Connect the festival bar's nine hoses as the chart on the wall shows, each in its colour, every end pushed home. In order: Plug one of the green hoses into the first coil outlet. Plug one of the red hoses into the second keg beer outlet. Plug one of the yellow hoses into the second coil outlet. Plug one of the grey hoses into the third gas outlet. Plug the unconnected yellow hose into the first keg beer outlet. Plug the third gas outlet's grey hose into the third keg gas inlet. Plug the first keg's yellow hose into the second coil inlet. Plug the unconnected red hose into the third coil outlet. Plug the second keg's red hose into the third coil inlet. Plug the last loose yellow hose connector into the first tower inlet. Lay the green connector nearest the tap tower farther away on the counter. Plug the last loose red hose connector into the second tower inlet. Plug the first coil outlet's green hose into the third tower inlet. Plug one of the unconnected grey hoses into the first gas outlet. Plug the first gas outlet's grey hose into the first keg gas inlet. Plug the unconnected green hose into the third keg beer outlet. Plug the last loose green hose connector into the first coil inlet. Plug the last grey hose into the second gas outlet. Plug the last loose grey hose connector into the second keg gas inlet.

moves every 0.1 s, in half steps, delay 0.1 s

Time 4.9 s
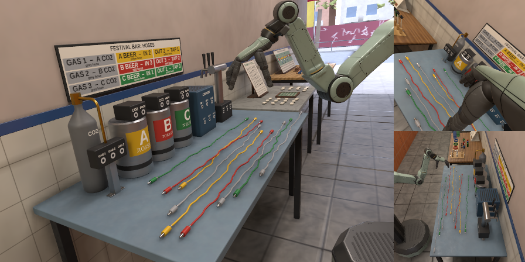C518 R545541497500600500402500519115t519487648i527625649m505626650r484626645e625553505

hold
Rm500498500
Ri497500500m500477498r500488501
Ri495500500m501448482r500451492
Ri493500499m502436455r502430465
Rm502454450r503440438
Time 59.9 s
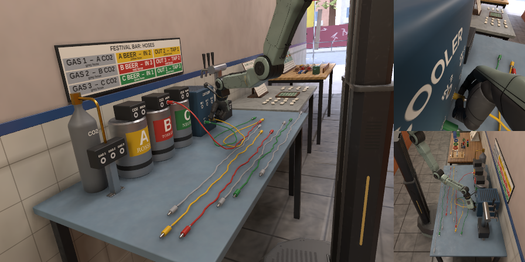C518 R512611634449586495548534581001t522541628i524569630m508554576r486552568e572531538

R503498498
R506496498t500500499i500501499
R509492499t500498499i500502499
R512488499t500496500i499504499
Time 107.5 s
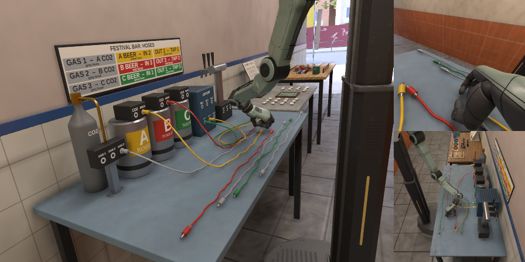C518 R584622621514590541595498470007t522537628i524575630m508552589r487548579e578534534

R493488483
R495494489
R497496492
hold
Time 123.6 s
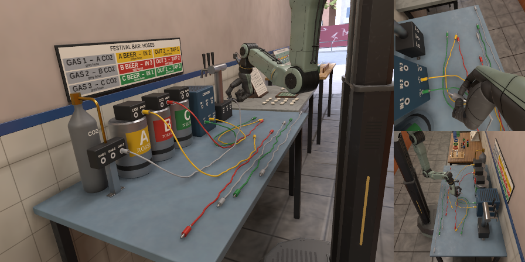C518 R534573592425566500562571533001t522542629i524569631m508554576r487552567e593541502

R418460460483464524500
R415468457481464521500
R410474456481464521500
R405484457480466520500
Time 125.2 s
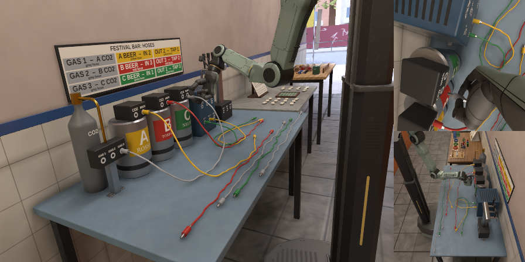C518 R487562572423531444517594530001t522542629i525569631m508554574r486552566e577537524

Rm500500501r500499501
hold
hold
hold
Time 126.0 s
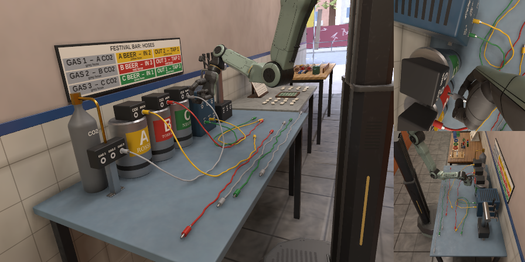C518 R487562572423531444517594530001t522541629i524569631m508554575r486552567e577537524

hold
hold
hold
hold
hold
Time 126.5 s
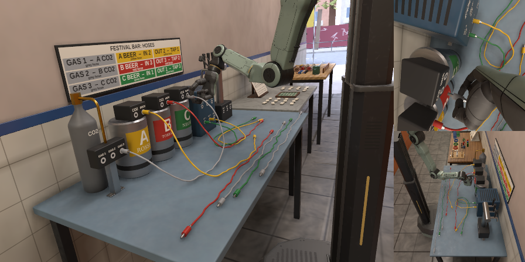C518 R487562572423531444517594530001t521541629i524569631m508554575r486552567e577537524

hold
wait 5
R493504505
R488508511
R488506511
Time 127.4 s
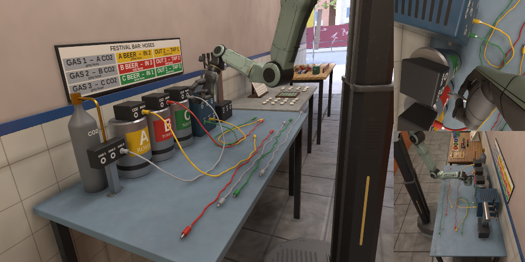C518 R487563573423531444517594530001t521541629i524569632m508554575r486552567e577537524

R489502508
R489500505
R491498504
R492494503497500492500
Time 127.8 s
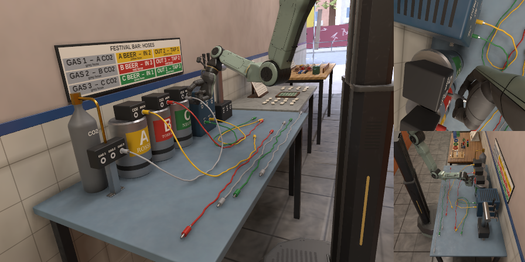C518 R484563575423531444517594530001t521541629i524569632m508554575r486552567e575536526

R492492503493500487500
R492494503495500489500t503514493i503486491
R492498503t503516492i503484490
R493498505t504518490i504482488
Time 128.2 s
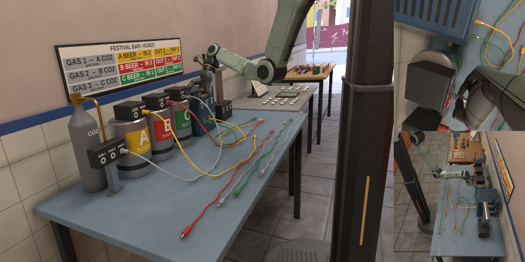C518 R483562575425534443523594527001t521541629i524569631m508554575r486552567e572534529

R493498507t504520489i503480487
R492498506t504522487i501478484
R492502503
R492502503t506522487i505478485
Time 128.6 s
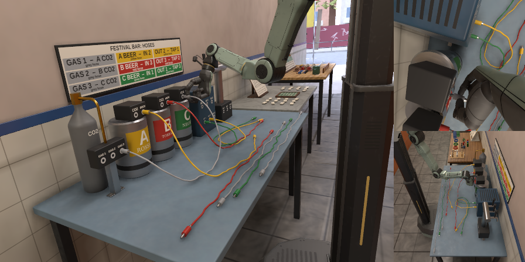C518 R483562576426535443523594527001t520542628i525569631m508554575r486552567e571534530

hold
hold
hold
hold
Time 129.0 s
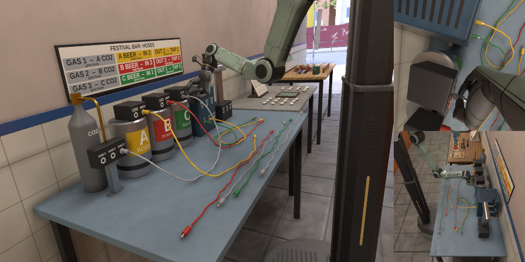C518 R482562576426535443523594527001t521542628i524569631m508554575r486552567e571533530

hold
R497502502
R495502503
R489502508
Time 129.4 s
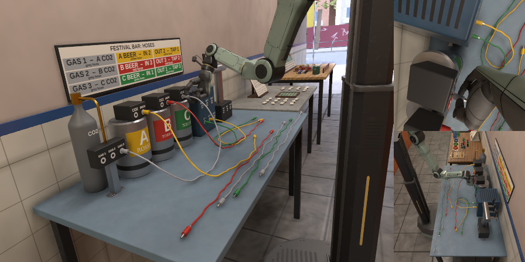C518 R482562576426535443523594527001t521542628i524569631m508554575r486552567e570533530

R482502513
R478500513
R474498511
R472498513
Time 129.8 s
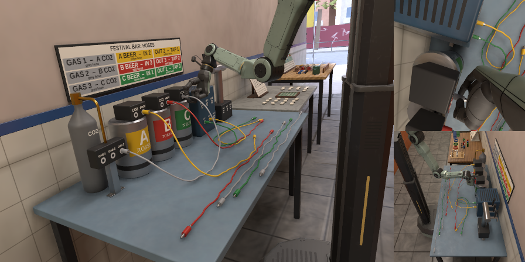C518 R480562577426535443523594527001t520542628i524569631m508554575r486552567e569533532

R477500512
R477500512
R479500512
R489502505
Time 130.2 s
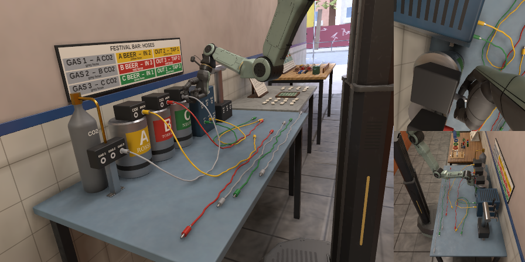C518 R480562577426535443523594526000t519542628i524569632m508554575r486552567e568532533

R499502498
R504504495
R507504493
R507504493
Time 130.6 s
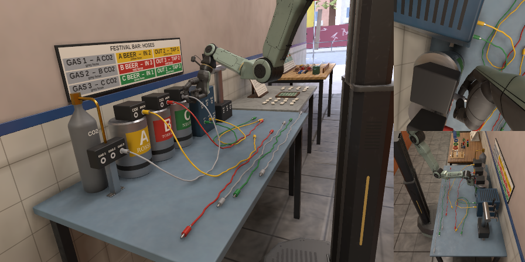C518 R480562577425535443523594527001t520542628i524569631m508554575r486552567e570533531

Rt504523487i505478485
hold
hold
R503502498t502512494i502488493
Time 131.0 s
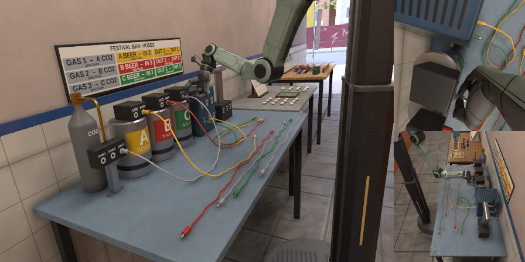C518 R480562577425535443523594527001t521542628i524569632m508554575r486552567e570533531

R502500499t501500500i500499500
Rt500499500i500501500
R503500498
R506498498t500499500i500501500
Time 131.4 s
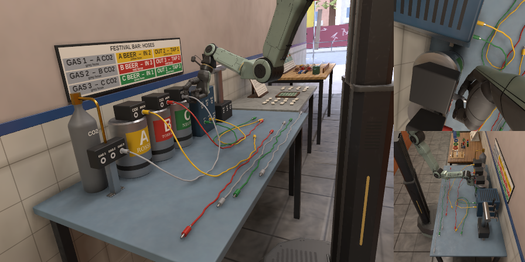C518 R480562577426535443523594527003t521540629i524570632m508554575r486552567e570533531

R510496500
R518494504t500495500i499505499m500500501r500500501
R526492509t501495500i499507499m500499506r500498506
R538494512502502499500t501497500i499505499m500497509r501497508
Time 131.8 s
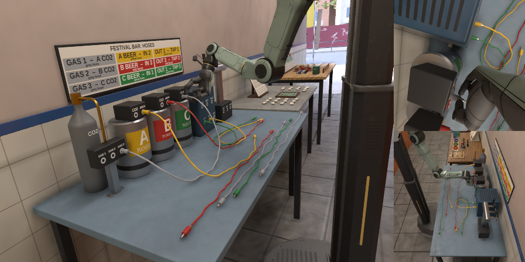C518 R483561578426535443523594527007t521538629i524573631m508554576r486552568e571533531

R549496514504504495500t501500500m500498509r501497508
R562506515511512487500t501501500i500499500m500500507r500499506
R573520512518520480500m500501505r500500504
R581534506521526478500r500500503
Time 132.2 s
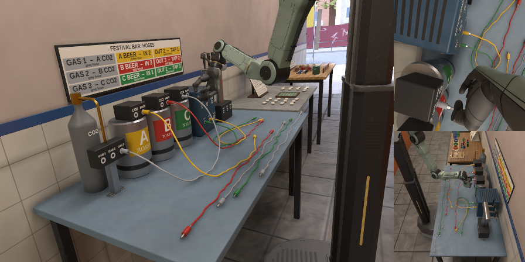C518 R495562581425543450531590530009t522536629i523576631m508552586r487548577e575535529

R583544500523528474500m500500502
R583550492523530471500
R580552487523530471500
R579554483523528471500
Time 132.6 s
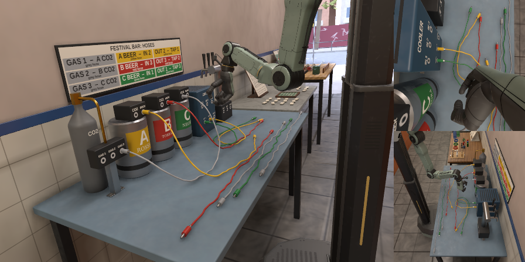C518 R514573582427564476555576535008t522537629i523576631m508552589r487548580e584540515

R579554480521528470500
R579554480520530469500
R578554479521530468500
R577554480521528468500
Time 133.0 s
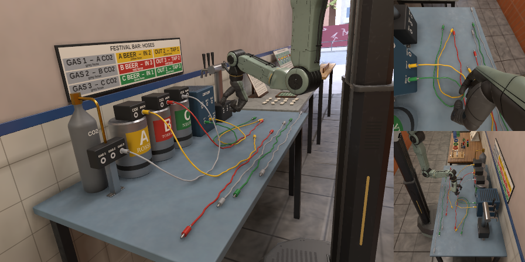C518 R532585579441581502577556531008t522537629i523576631m508552589r487548580e594541500

R575554481520528466500
R572556481520528466500
R569556483520528463500
R566558490520528463500
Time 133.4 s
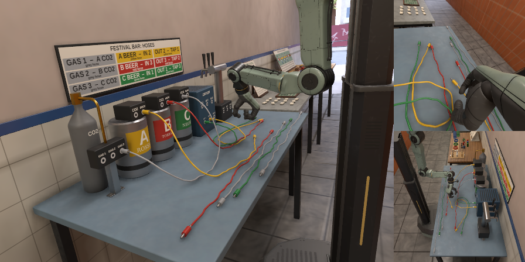C518 R549597576465590525593530520008t522537629i523576631m508552589r487548580e602541492

R559558497519526464500
R547556504517522468500
R534552510514518475500
R521544512508512484500
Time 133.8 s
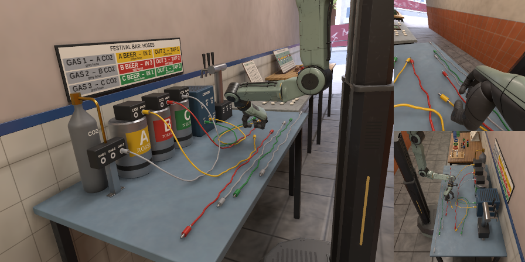C518 R563610576494591541600504505008t522537629i523576631m508552589r487548580e601541493

R510536515503508490500
R505524511
R502514506
R500506503
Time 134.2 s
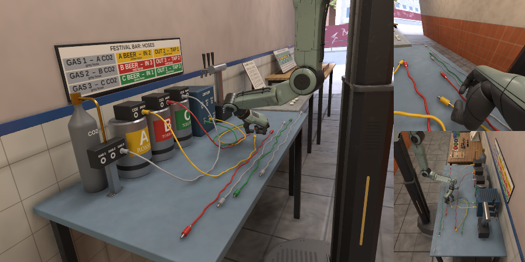C518 R565617579502590544600498500008t522537629i523576631m508552589r487548580e596541498

R500502503
hold
hold
hold
R498510511
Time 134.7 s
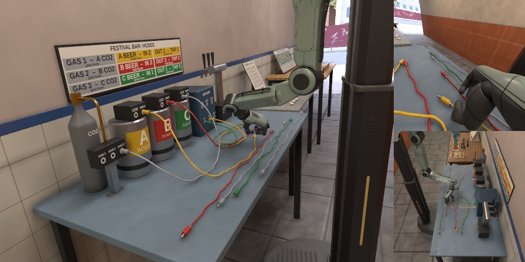C518 R565617580502590544600498500008t522537629i523576631m508552589r487548580e596541498

R499522523
R500530532
R499536533
R500534527
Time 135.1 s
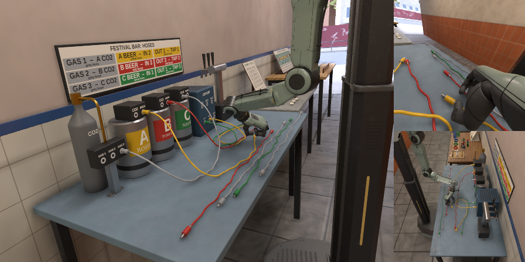C518 R565622584502590544600498500008t522537629i523576631m508552589r487548580e592541501

R500528517
R499520508
R498514504
hold
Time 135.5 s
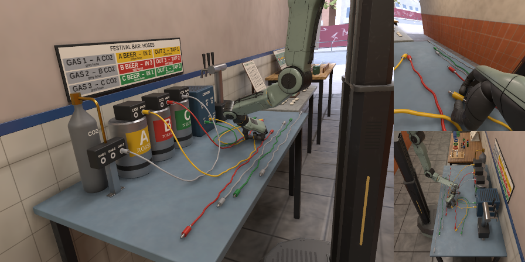C518 R565628589502590544600498500008t522537628i523576631m508552589r487548580e588541505

R503506500500500500500
hold
hold
Ri500498500
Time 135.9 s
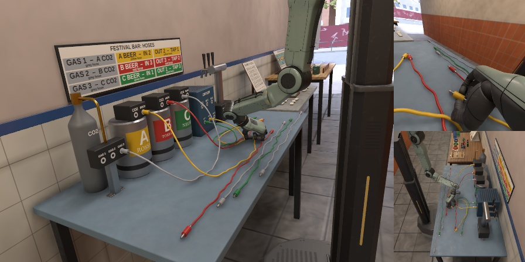C518 R565628589502590544600498500008t522537628i524576631m508552589r487548580e588541506

Rt500503501i501495500
R500506500
Rt500503501i501495500
Rt500501499i501496498
Rt501510495i502488493m500500497r500500497
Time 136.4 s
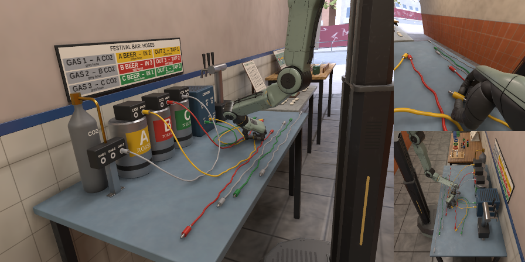C518 R565628589502590544600498500004t523539628i524572631m508552589r487548580e587541506

Rt502519490i504481488m500500496r500500496
Rt502522490i504480488
Rm500500496r500500496
Rm500500496
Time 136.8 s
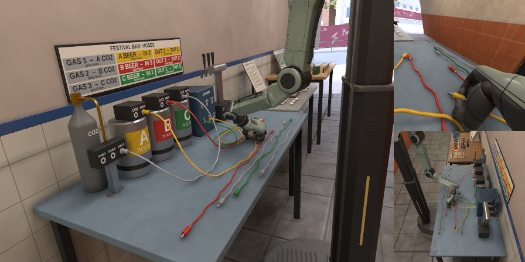C518 R565629589502590544600498500001t522541627i525568629m508552585r487549577e587541506

Rt503521490i504480488m500500496r500500497
Rm500500496r500501497
R502504499
Ri504479487m500500496r500501497
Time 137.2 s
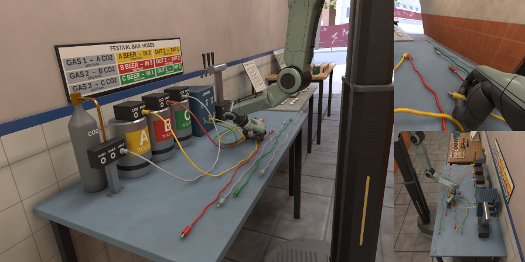C518 R565628589502590544600498500000t522541627i525569630m508553581r486549573e587541506

hold
R502506499m500501497r500501497
hold
hold
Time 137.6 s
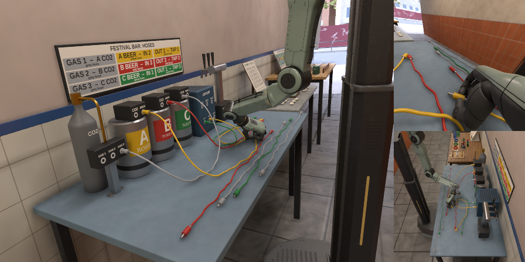C518 R565628589501590544600498500000t522541627i525569630m508553577r486550570e587541506

Rr500501498
R500498500
R501480504
R499454513500498500500
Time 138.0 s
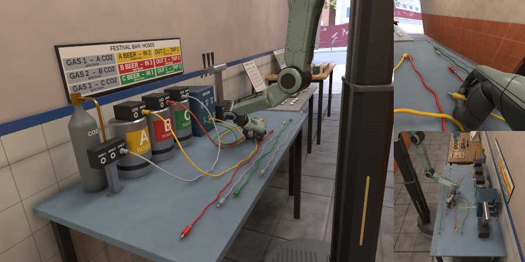C518 R565628589502590544600498500001t521541627i525569630m508554576r486552567e588541506

R489430523503488500500t503517492i503483491m500501499
R479420532506476501500t503513494i503486493m500501498r500501498
R465424540509466499500t503512495i502487494m500501499r500501499
R454432545510458497500t503515493i500485491
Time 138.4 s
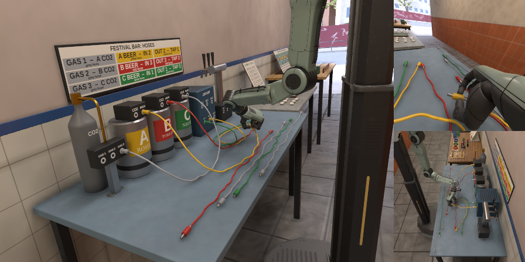C518 R561613595495589546599499512001t521541628i528568631m508555574r486552566e591541502

R448444547509456496500t504518491i500483490m500500501r500499501
R445454547510454493500t504520489i499482488
R445460547510454490500t506522487i497482488
R445464547509454489500i503480487
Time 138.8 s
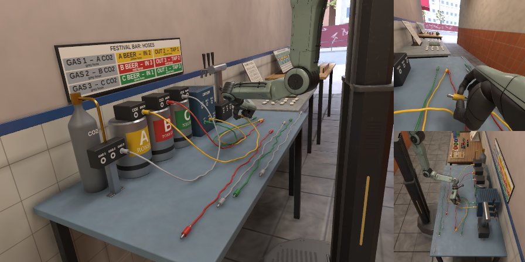C518 R549601605484587547589493544001t519541628i526568630m508555575r486552567e593541501

R445466547507454485500
R442466546506456484500
R437466550504458482500
R436466551504460482500
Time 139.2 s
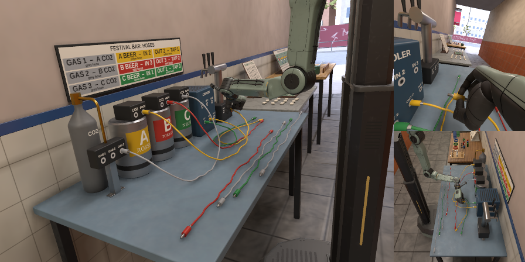C518 R537593615478587544569481570001t520541628i525568630m508555575r486552567e590541503

R436470548502466486500
R443476541500476490500
R453484531501486494500
R463492521
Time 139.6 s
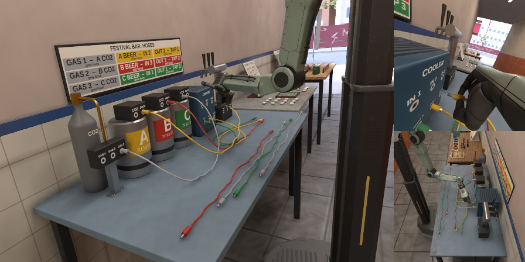C518 R524588625478589540549474583001t520541628i525568630m508555575r486552567e584540511

R475496513500498500500i504480487
R487498507t505518491i504484490r500501500
R495498503t504514493i502487493m500500498r500501499
Rt504510495i502490495m500500499
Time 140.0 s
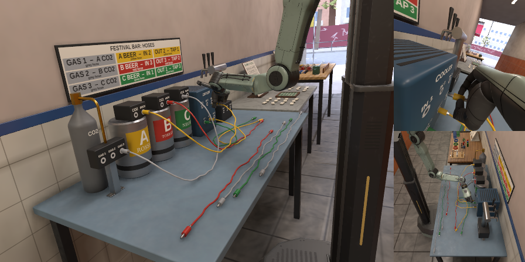C518 R519587628478589540548474584001t520541628i524568630m508555575r486552567e580539515

R500500500
Rt503511495m500500501r500500501
hold
hold
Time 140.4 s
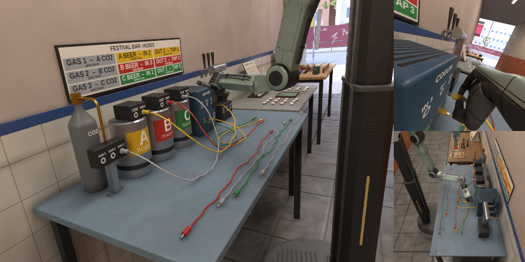C518 R519587628478589540548474584002t521540628i524568631m508555574r486553566e579539515

hold
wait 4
R492500506
R487502512
R485500510
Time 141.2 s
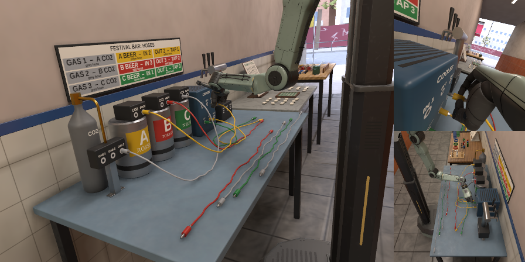C518 R518587629478589540548474584002t521540628i524568631m508555575r486553567e579539515

R489500508
R490500507t501511495m500499501r500499500
R491500504
R491498501500504500500
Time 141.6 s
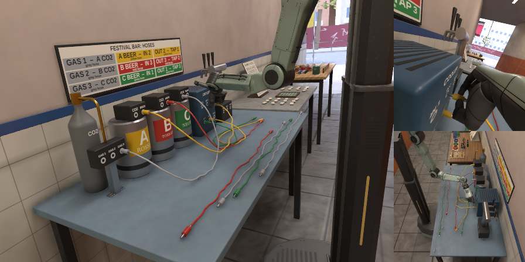C518 R515587630478589540548474584002t520540628i524568631m508554575r486552567e576538518

R491496501499508498500
R491498501
R493500500t502512495i502489494
R492498503500500500500t503514494i503486492
